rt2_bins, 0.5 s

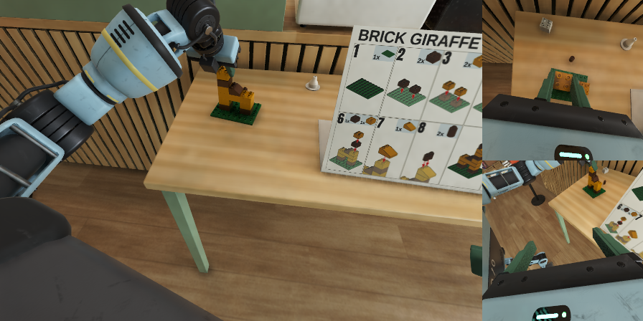R 381 -114 275, 20 79 -57, 97 -25 -1, 110. L 714 313 124, 59 7 -81, 11 -99 0, 31. Base. Camera 211 32 436, 59 27 -76, 42 -91 0

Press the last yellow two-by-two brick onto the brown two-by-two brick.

0 128 128 128 128 128 128 0 128 128 122 127 128 128 255 128 128 128
